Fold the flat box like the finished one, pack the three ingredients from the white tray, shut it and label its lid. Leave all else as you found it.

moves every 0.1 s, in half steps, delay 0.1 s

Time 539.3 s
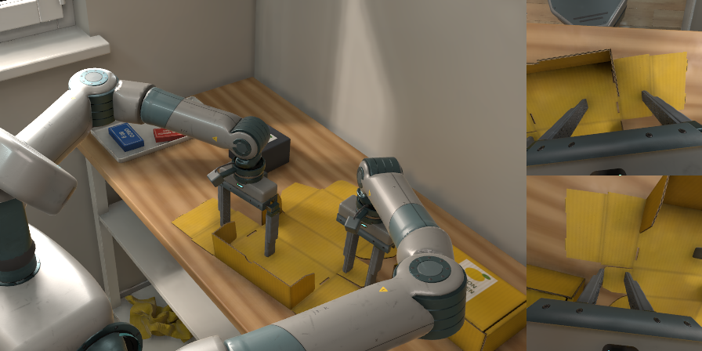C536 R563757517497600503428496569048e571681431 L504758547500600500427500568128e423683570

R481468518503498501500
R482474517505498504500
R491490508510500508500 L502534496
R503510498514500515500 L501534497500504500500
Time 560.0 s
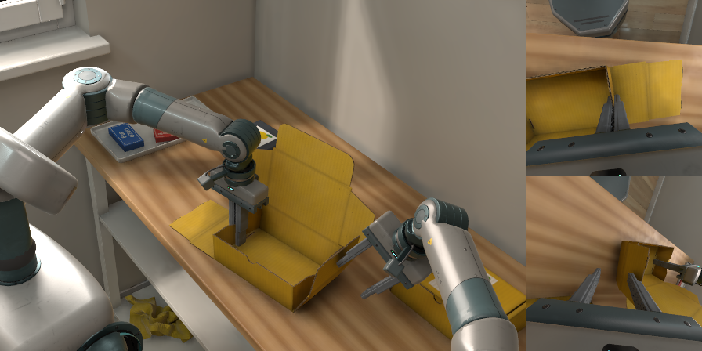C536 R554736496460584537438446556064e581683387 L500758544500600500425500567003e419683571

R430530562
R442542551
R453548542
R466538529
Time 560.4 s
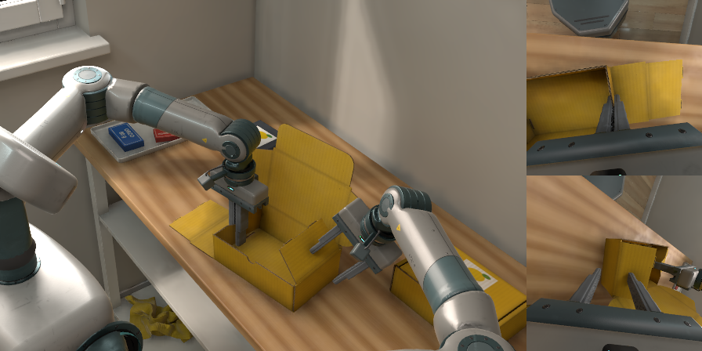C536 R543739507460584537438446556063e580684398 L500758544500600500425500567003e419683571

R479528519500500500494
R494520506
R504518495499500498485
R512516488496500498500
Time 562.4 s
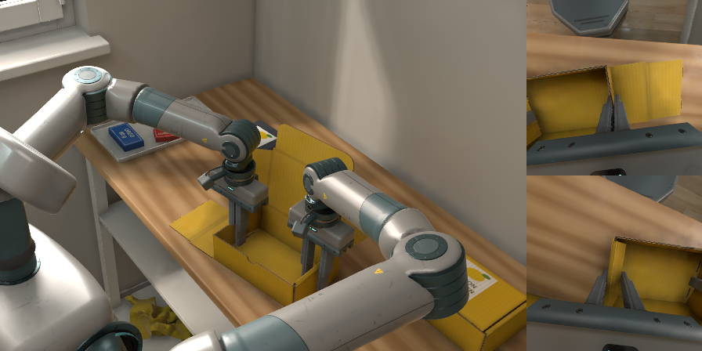C536 R540755510499600501426499567030e570671431 L500758544500600500425500567003e420683571

R511506491
R511506491499500498490
R511506491499500498490
R506504494499500498491
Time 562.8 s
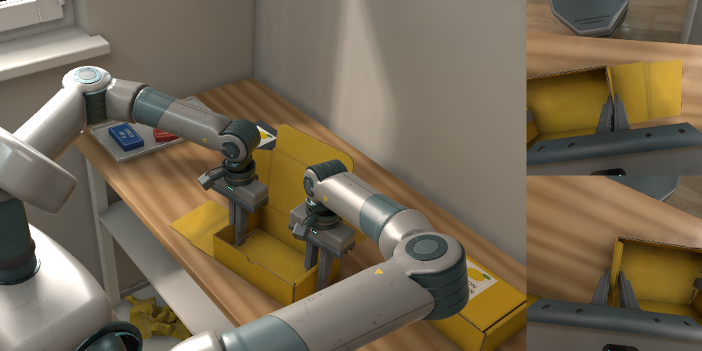C536 R541756509500600501426499567018e570671430 L500758544500600500425500567003e419683571

R506502494499500498492
R503502498499500498494
R503502498499502498494
R502502499498502501495
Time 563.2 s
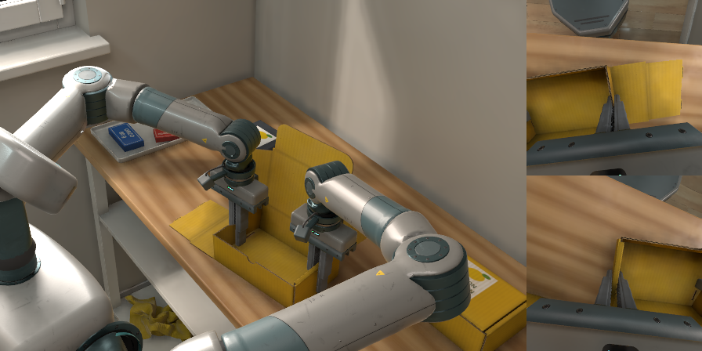C536 R541756508500600501425500567010e570671430 L500758544500600500425500567003e419683571

R502502499500502500495
hold
hold
R502502499500500500508
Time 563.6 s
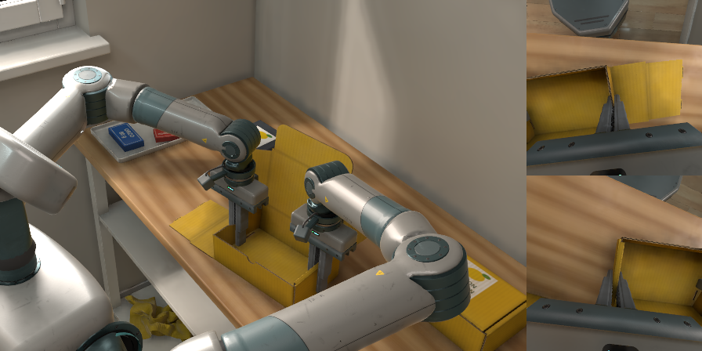C536 R541756508500600500426500567009e570671430 L500758544500600500425500567003e419683571

hold
R502506499
R502510499
R502514499
R502516499498502501508
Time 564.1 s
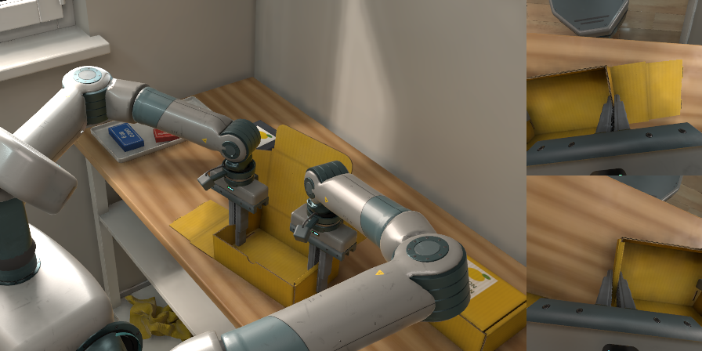C536 R541756508501600500426500567009e570671430 L500758544500600500425500567003e419683571

R502518499498502501500
R502516499
R501514497
hold
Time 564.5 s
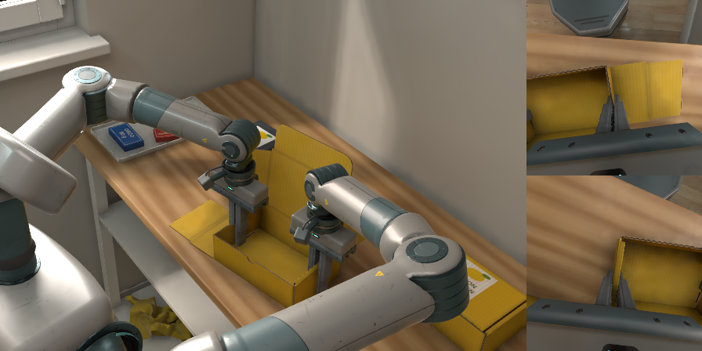C536 R541758508500600500426500567010e570673431 L500758544500600500425500567003e419683571

R501510497500500500500
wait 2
L497516499500500500525
L497502499
L495476503
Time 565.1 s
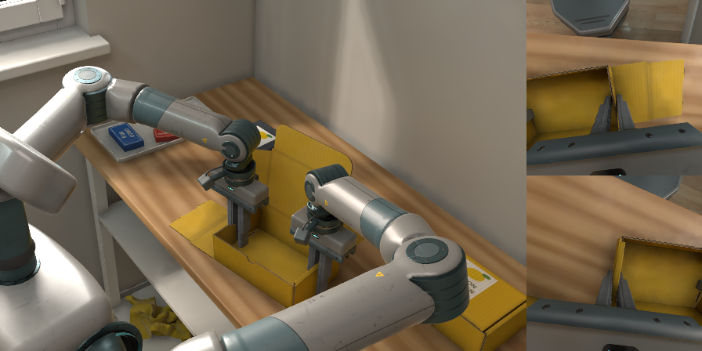C536 R541758508500600500426500567010e570673430 L501758543501600500426501567024e420683571

R502510496 L491444508
L495402503
L500380496502502499496
L507390484506508490500
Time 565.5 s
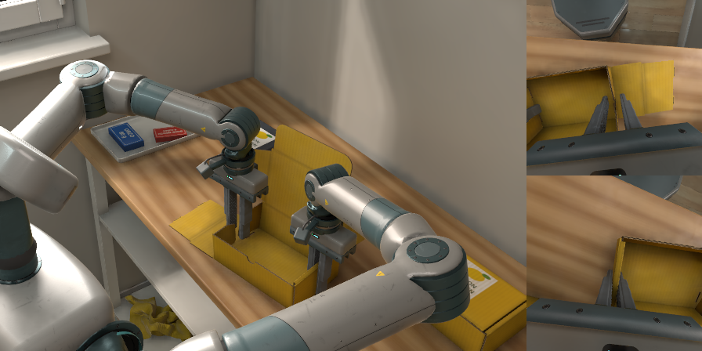C536 R541758508500600500426500567010e570673430 L499749544501600500425500567028e419679571

L513416471512516481496e488450495
L519452461518522471500
L523474456520524467495
L525488455521526464500
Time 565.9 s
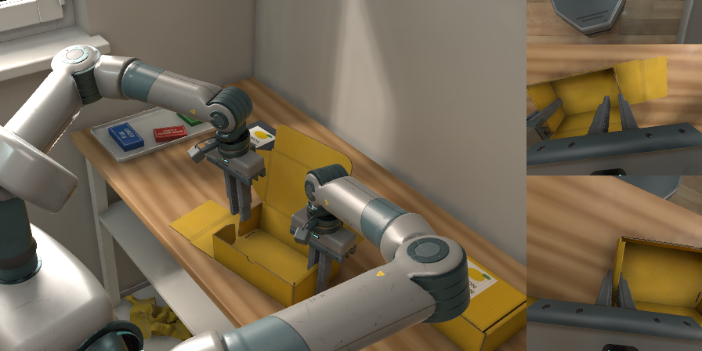C536 R541758508500600500426500567010e570672430 L502736540512599507432503573015e417670570

L525492455521526464496
L525494452521526464500
L524494451521526464497
L524492451521526464500
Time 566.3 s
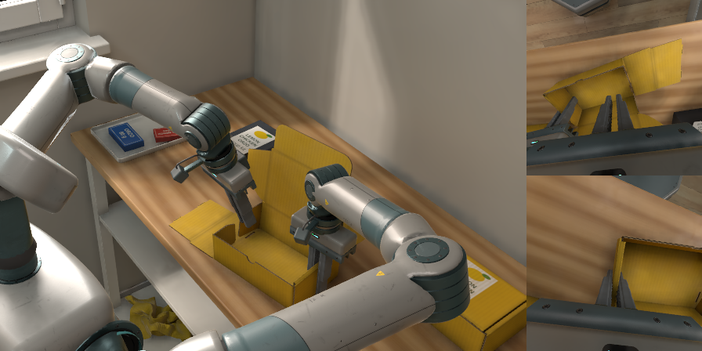C536 R541758508500600500426500567010e570672430 L506734533533593515444506583006e414670571

L526492450520526463494
L530490445520526463500
L538492438518526464500
L553494424519526465500e549526489
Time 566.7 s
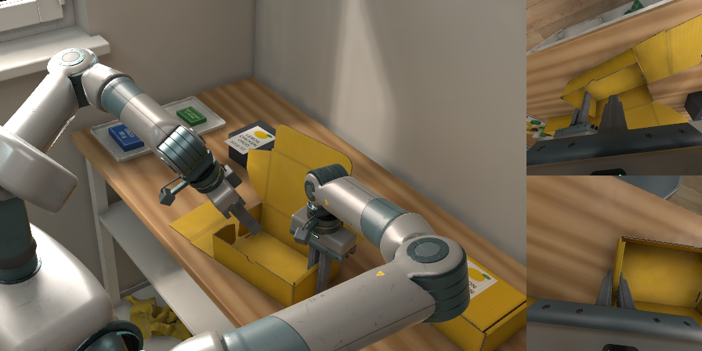C536 R541758508500600500426500567010e570673430 L510733525553582519458506590000e414672571

L569498413520524467500
L586502402518522471500
L594508400515518475500
L587516411511516479500
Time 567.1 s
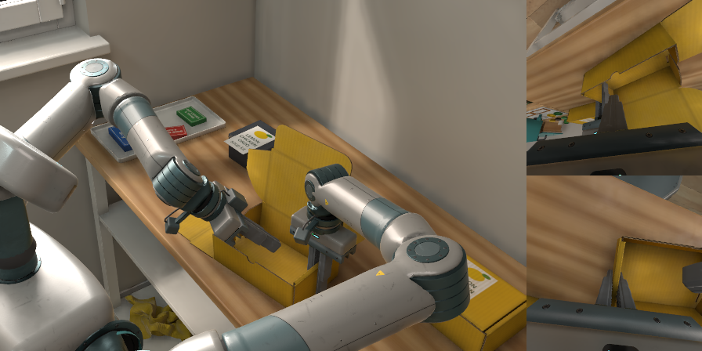C536 R541758508500600500426500567010e570672430 L521733511569570519471503596000e425677568

L571524428509512483500
L543532456505508488500
L521534476
L507534491
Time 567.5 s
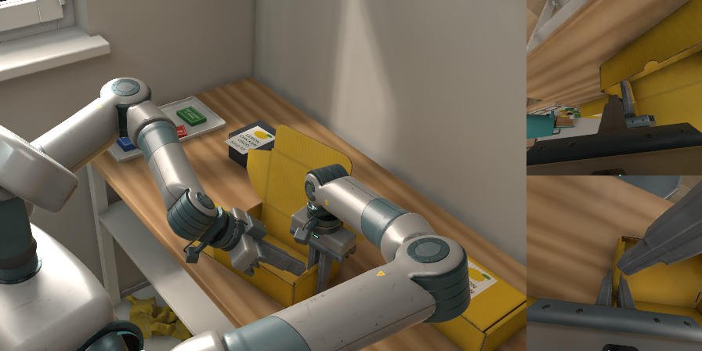C536 R541758508500600500426500567010e570672431 L532737500576562518477500597000e440684562

L502536496
L502536496
hold
hold
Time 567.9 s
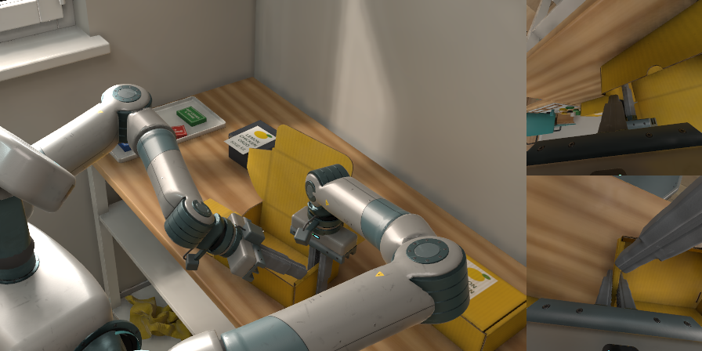C536 R541758508500600501426499567010e571673430 L533738500579559518477501597000e441687562

hold
hold
hold
L502532496
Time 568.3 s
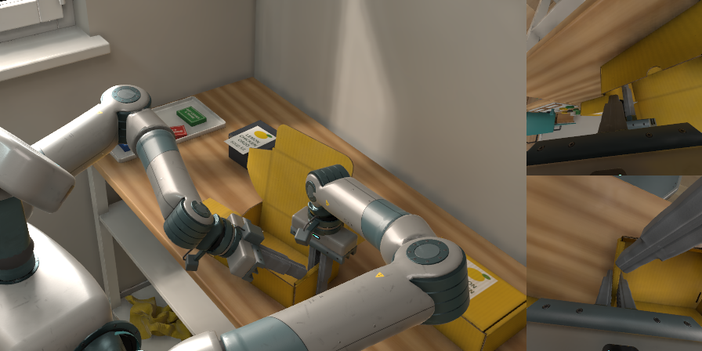C536 R541758508499600501426499567010e571673430 L532738500579559518477501597000e440688562

hold
hold
L502536496
L502540496
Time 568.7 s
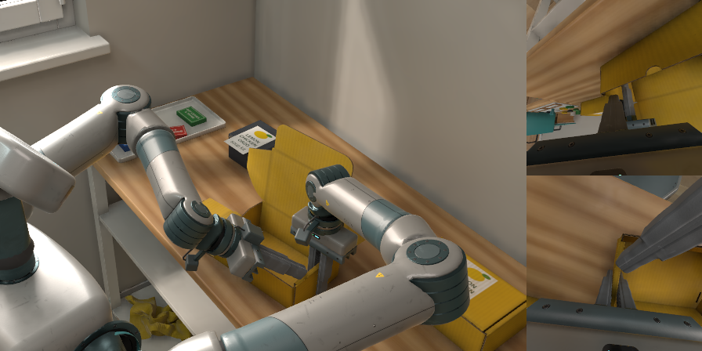C536 R541758508499600501426499567010e571673430 L532738500579559518477501597000e440688562

hold
hold
hold
hold
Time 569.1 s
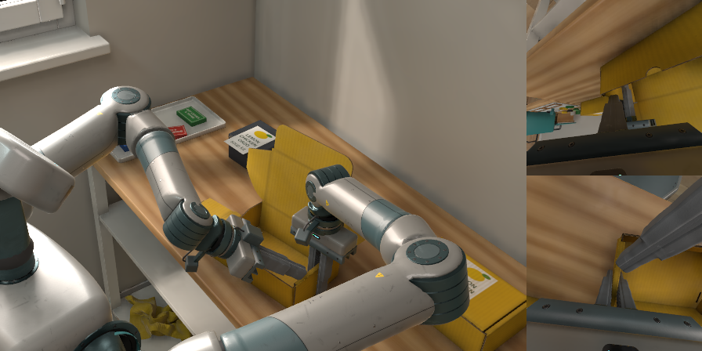C536 R541758508499600501426499567010e571673430 L532738500579558518477501597000e440689562

hold
hold
hold
hold
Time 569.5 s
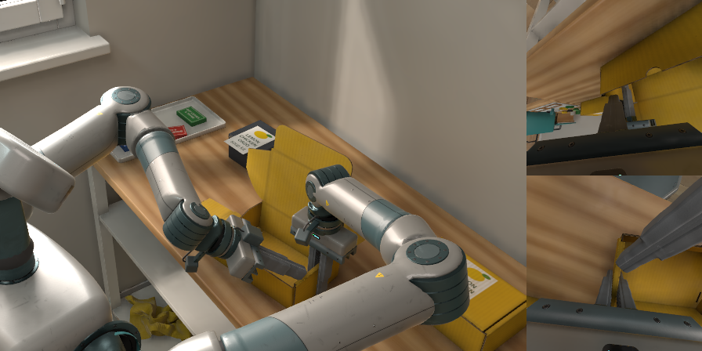C536 R541758508500600501426499567010e571673430 L532738500579558518477501597000e440689562

hold
L502540496
L502544496
hold
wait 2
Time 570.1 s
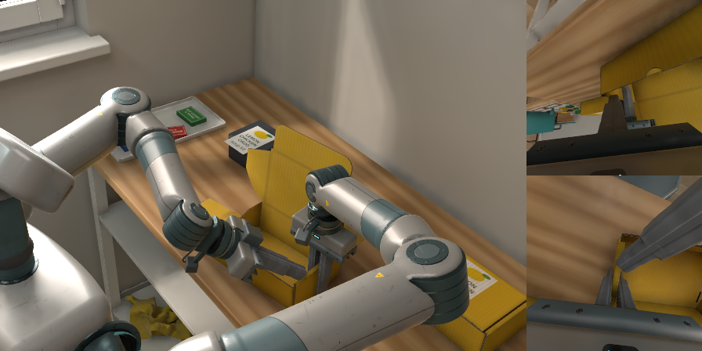C536 R541758508500600501426499567010e571673430 L532738500580558518477501597000e440689562

hold
hold
hold
hold
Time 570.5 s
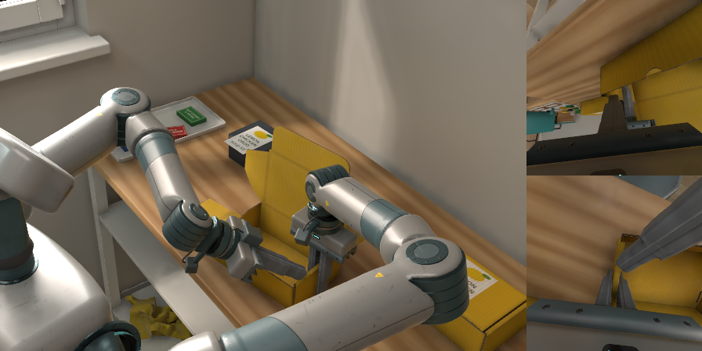C536 R541758508500600501426499567010e571673430 L532739500580557518477501597000e440690562

hold
hold
hold
hold
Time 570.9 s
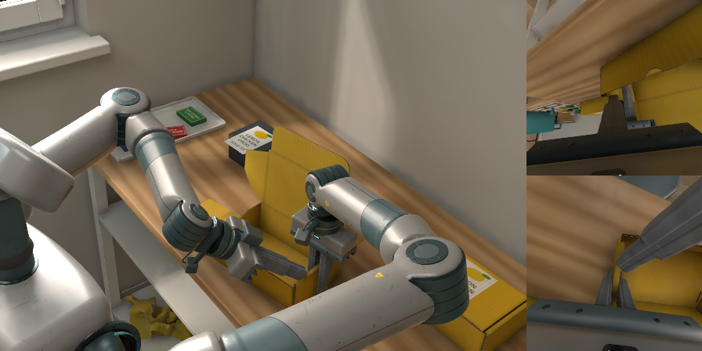C536 R541758508500600501426499567010e571673430 L532739500580557518477501597000e440690562

R500518500499500498490 L502514496
R499524498 L500488500
R499526498 L479468519496498516500
L454452544494492517500
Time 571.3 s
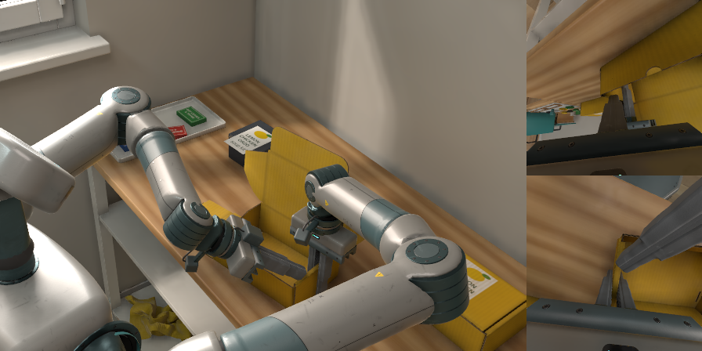C536 R541758508500600501426500567009e571673430 L532739500579559518477501597000e440688562

L424460573491488519500e410432540
R501526497500500500500 L403476592487484522500e384448548
L396492603483480526500
L398498607481478530500
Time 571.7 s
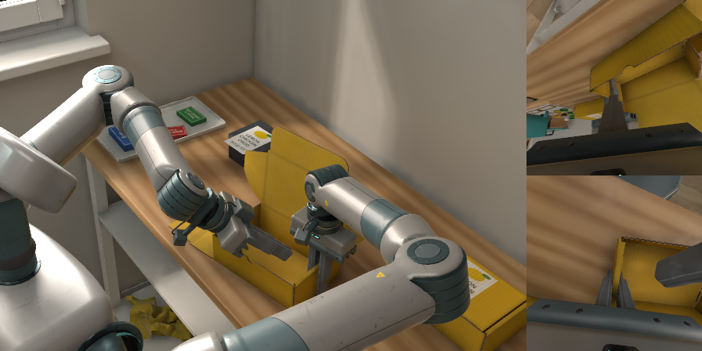C536 R541758508500600501425500567009e571673430 L523732509571568519472503596000e429678567

L408502603479476531500
L416504598475474533500
L426504590475472533500
L434502588474472534500
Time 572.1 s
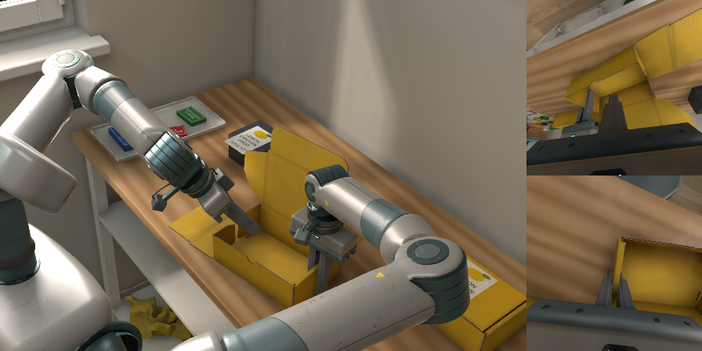C536 R541758508500600501425500566009e571673430 L507732526557580519459508591000e409674573

L436504584474472534500e443484506
L436504584474472534500
L435504583474472534500
L435502583474472534500
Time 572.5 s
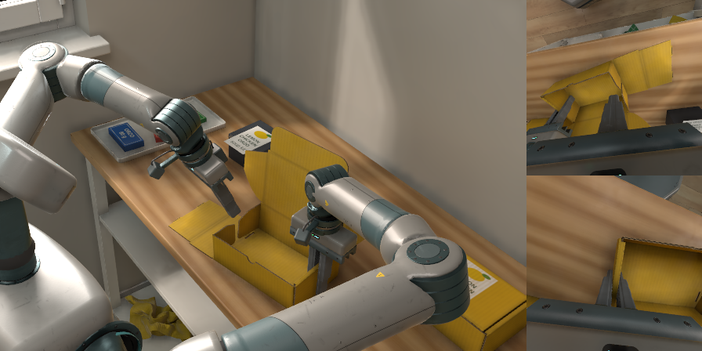C536 R541758508500600501425500566009e571673430 L496733540538592513444511582000e398671574

L435502583475472533500
L436504584475472533500
R499526498502500503500 L428514587475472529500e463510504
R500526500507500508500 L420526592474472522500e449520505
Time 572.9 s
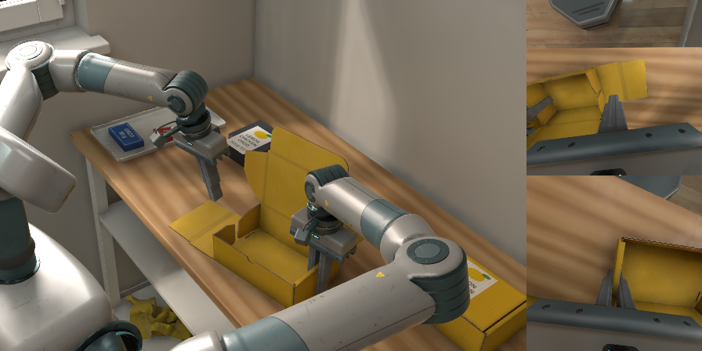C536 R541758508500600501425500566009e571673430 L486733554519598503430511570000e392671575

R500524500510500513500 L415546588476474510500
R498524501511500514500 L418566581477478497500
R498524501509500511500 L437586558478484487500
L458596539478490478500
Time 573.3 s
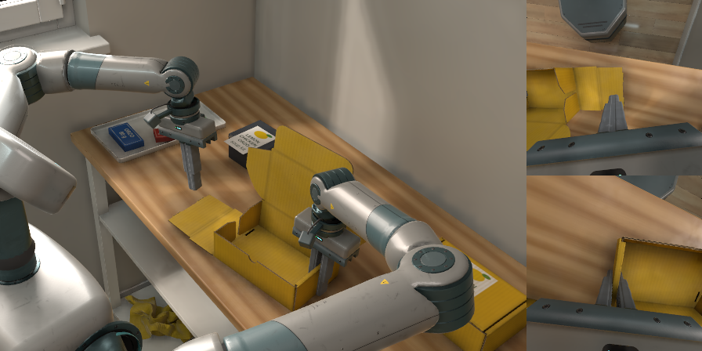C536 R541758508496600505425494566009e572674427 L473739568511599491419514557000e381677576

L481592518480494477500
L494580506481496479500
L511552491483498480500
L524524481483500480500e483524499
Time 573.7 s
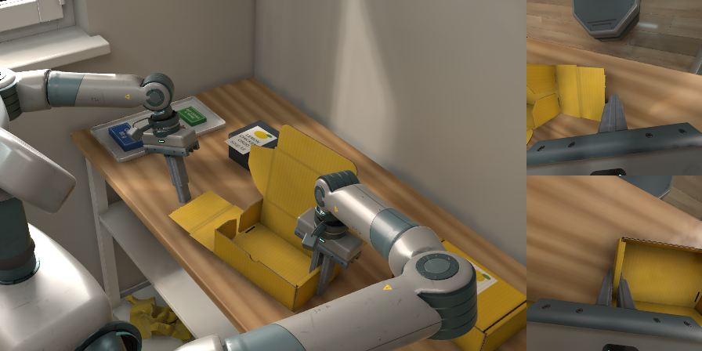C536 R541758508494600506425491566009e573675425 L467754573523595480419530551000e368688575

R499526498499502498500 L526498478479500476500
R499526498494502494500 L522480482476500472510
R499526498491502489500 L514468489479500476508
R499526498489500490500 L513458490485500483517
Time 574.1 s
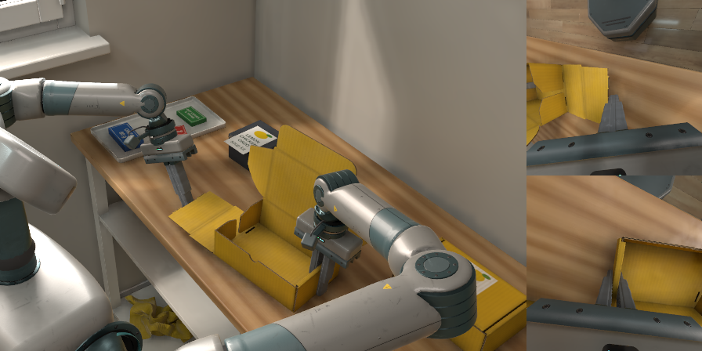C536 R541758508495600505425493566009e573675426 L470756570534589469424545546005e364692575

R500526500493500492500 L513458487495502491500
L517454485501506495525
L521450481506512494500
L529444474508516493518
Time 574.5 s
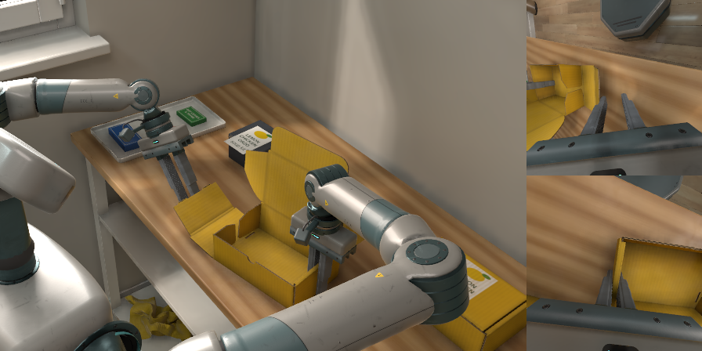C536 R541758508500600500425500566009e571673430 L472750569541584464428554544046e362692574

L540440465508518493500
L553440452508518493500
L568448441e559476509
L579460430e571478509
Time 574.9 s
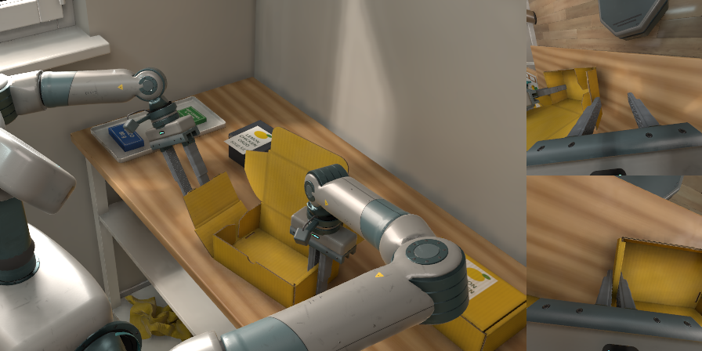C536 R541758508500600500425500566009e571673430 L478740564541584464435555553064e367689575

L583478425502502499500e577480508
L583496425e580486506
L578514431
L570528438
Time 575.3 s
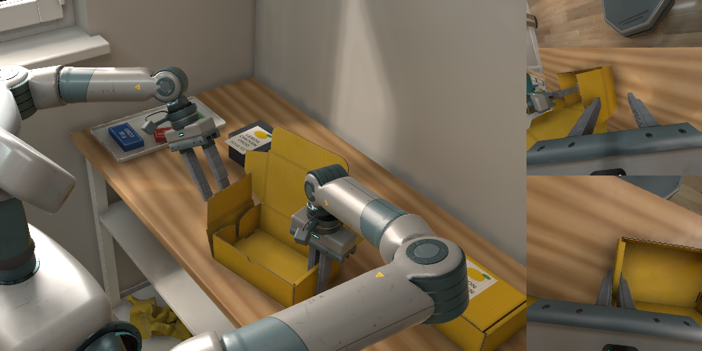C536 R541758508500600500425500566009e571673430 L490736553541584464437554556064e378686577

L558542449
L546548459
L534538471
L521528481500500500494
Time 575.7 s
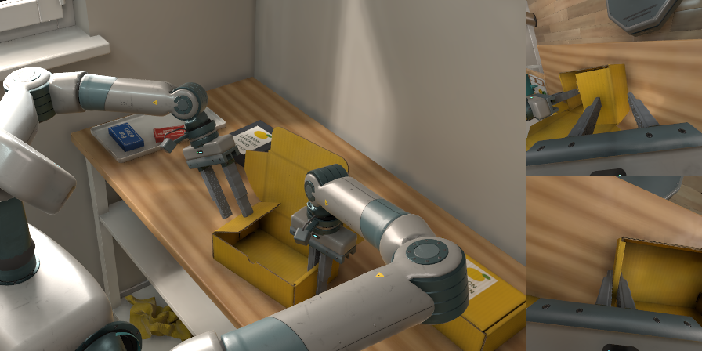C536 R541758508500600500425500566009e571673430 L500741544541584464437554556064e388687577

L506520494500500500500
L494516506500500500485
L490514511502500503500
L488516512507500508490
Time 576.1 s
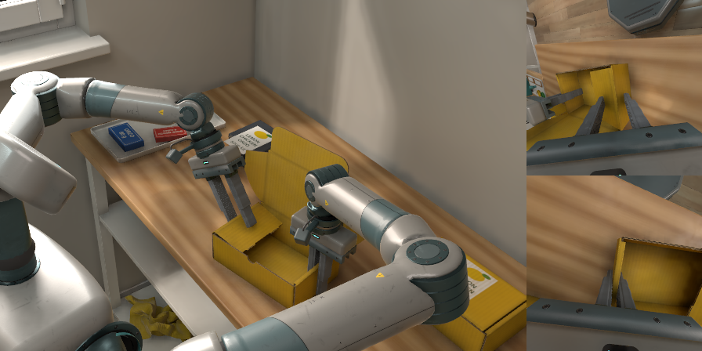C536 R541758508500600500425500566009e571673430 L502745542541584464437555556043e391689577

L491518508515500517486
L494522506522500526490
L498522504527500530500
L502522499527500530496
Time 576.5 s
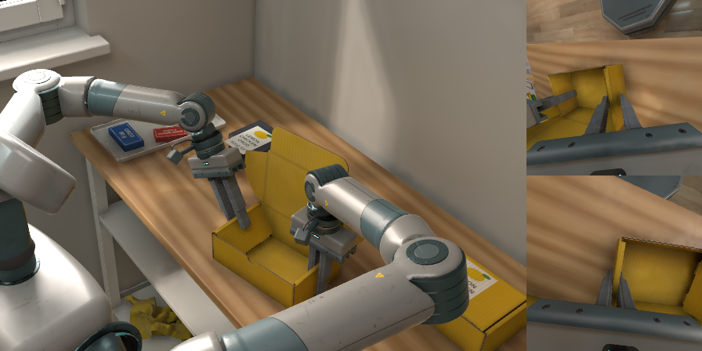C536 R541758508500600500425500566009e571673430 L501747543535588469434547559026e393687577

L503522501526500529500e575456486
L503522498524500528500
L505524497521500524500
L505524497520500523500
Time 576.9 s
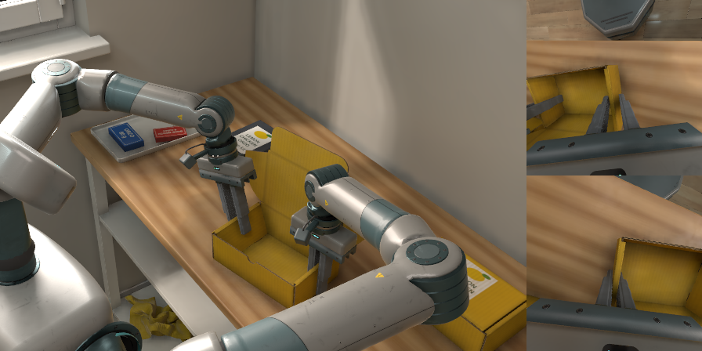C536 R541758508500600500425500566009e571673430 L501749543520596482428527564024e405680575

L505524497519500521500
L507526496519500521507
L505530497516500519500
L500532500514500515500
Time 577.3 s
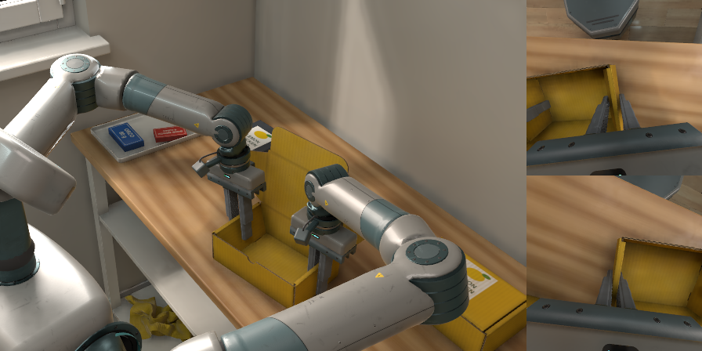C536 R541758508500600500425500566009e571673430 L501752543508600494426510566028e416676571

L494522506508500509497
L489514509505500504490
L488506512501500502490
L487506513
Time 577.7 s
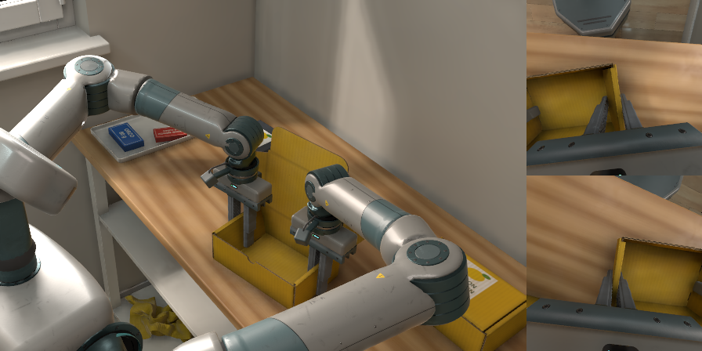C536 R541758508500600501425500566009e571673430 L502756543501600499425501567028e421676570

L488506512502500503490
L490506511502498503490
L491506508502498503490
L492506507502500503490
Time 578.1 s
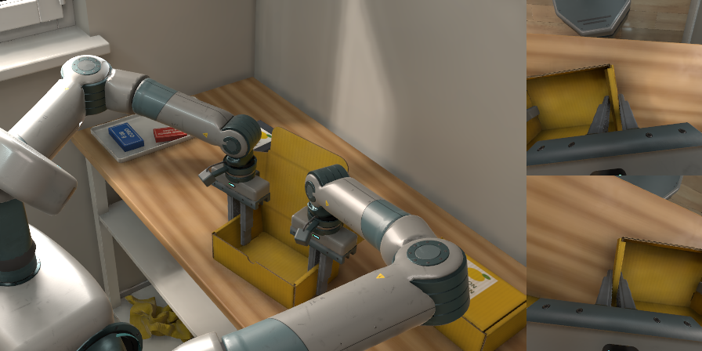C536 R541758508500600501425500566009e571673430 L501756543502600499425502567020e420676570

L494506506502500503491
L496506505502500503493
L497506502501500502495
L498506501501500502495
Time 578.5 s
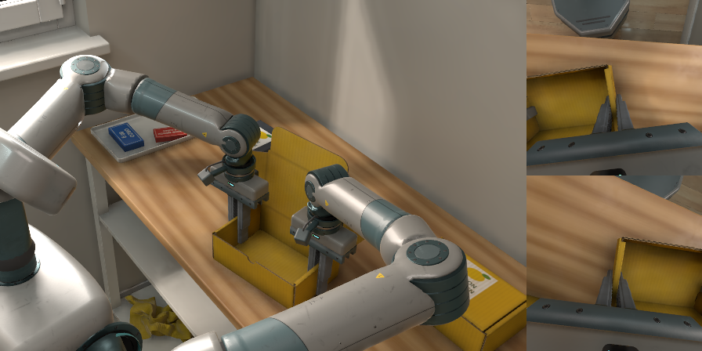C536 R541758508500600501425500566009e571673430 L500756544501600499425501566010e420676570

L498506501500500500495
L498506501500500500497
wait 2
L498510501
L500514500
L500518500
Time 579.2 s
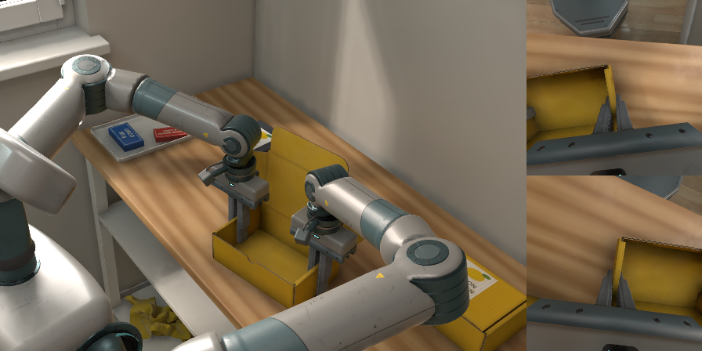C536 R541758508500600501425500566009e571673430 L500756544500600500425500566009e420676570

L500522500
L500524500500500500508
L498526501
L498524501498500501508
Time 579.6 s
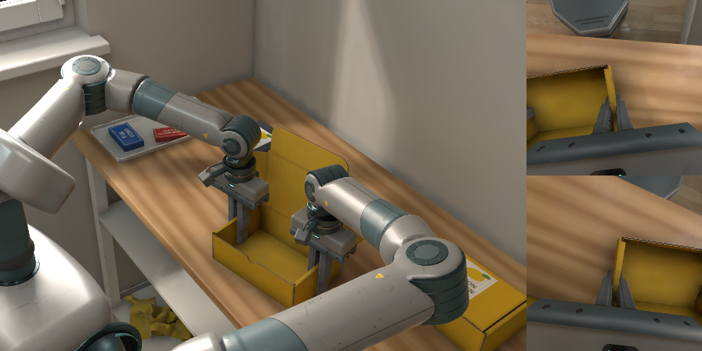C536 R541758508500600501425500566009e571673430 L500757544500600500425500567010e420676570

hold
hold
hold
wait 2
R499514498500500500519 L498508501500500500518
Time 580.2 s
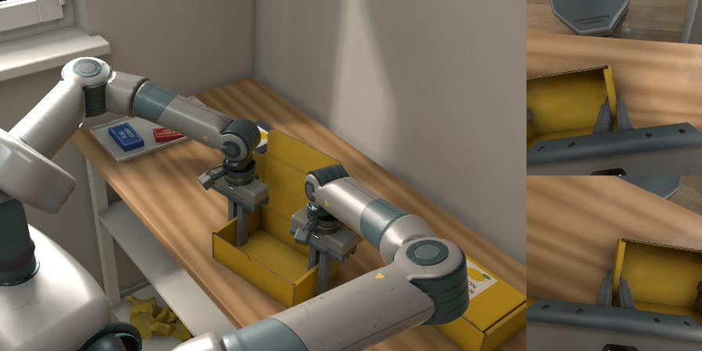C536 R541758508500600501425500566009e571673430 L500758544501600500425501567010e420677570

R499502498 L498502501
R496486498 L502486496
R495466499500500500500 L501466495
R494436494e494458494 L499438494
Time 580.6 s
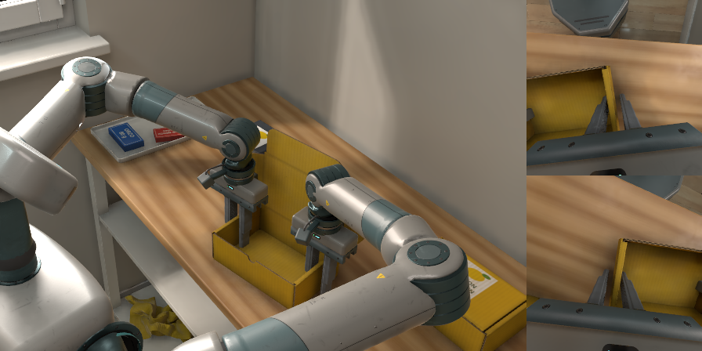C536 R542758508500600500425500566028e571673430 L500758545500600500425500567028e419677570

R492410491e494448490 L492414491
R491402489e492448491 L490402492
R492404491e492454491 L491404493
R501420490e495462487 L488420500
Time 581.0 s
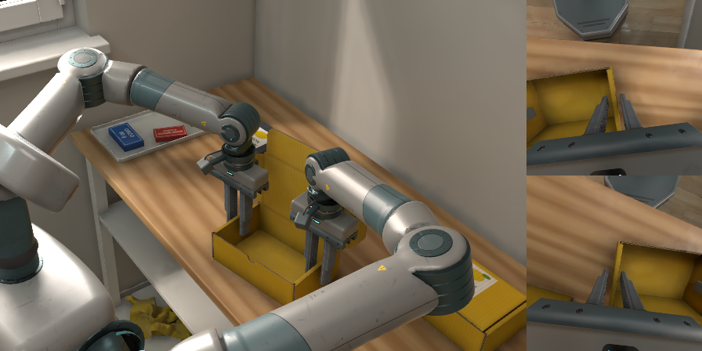C536 R541747507500600500425500566028e570666428 L499747544501600500425501566028e418671570

R508442486 L485442506
R513480483 L481480511
R516512484 L482512513
R513536487 L486536511
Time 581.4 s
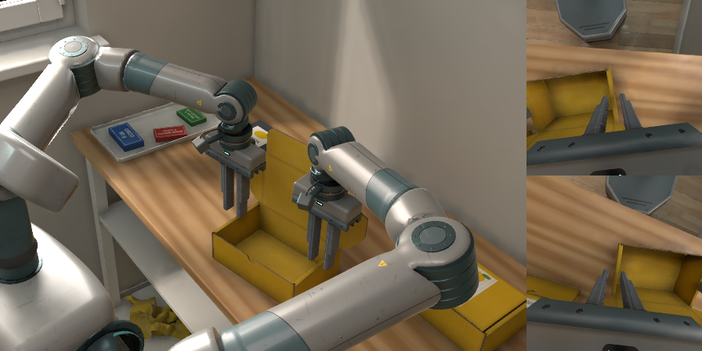C536 R541736505500600500425500566028e569660425 L497736544501600500425501567028e415665569

R508544493 L492544507
R502542496 L497542502e502518503
R498538497 L497540499e510518501
R500540496
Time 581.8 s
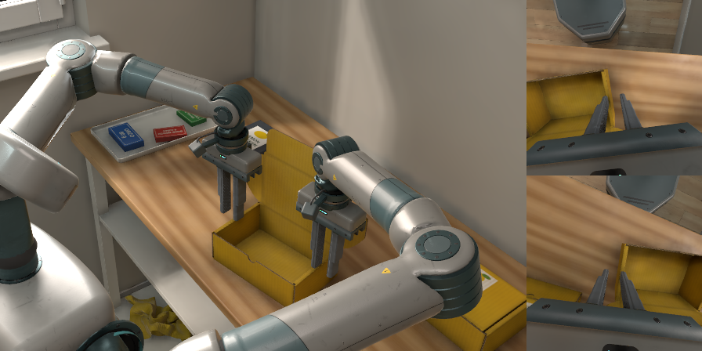C536 R543740504500600501425499566028e571663424 L496740546501600500425501567028e414668571

L496540500
hold
hold
hold
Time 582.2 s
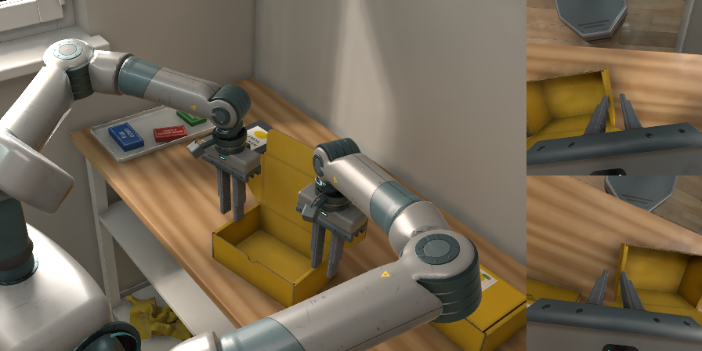C536 R543740504499600503425498566028e571664423 L496740546503600499425503567028e413668571

hold
R500512496 L496512500
R502486492 L495484503501500506505
R513454478 L483458510501494506500
